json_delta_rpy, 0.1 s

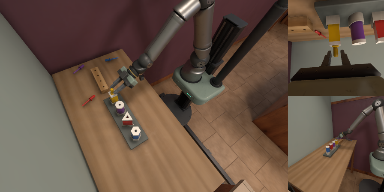R 607 -67 152, 86 0 -51, 0 100 0, 30. Base. Camera 731 346 788, -32 -40 -86, -84 54 6

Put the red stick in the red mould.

{"arm": {"position": {"x": -2.3, "y": -2.3, "z": 12.2}, "rotation": {"roll": -3.2, "pitch": -0.6, "yaw": 2.7}}}
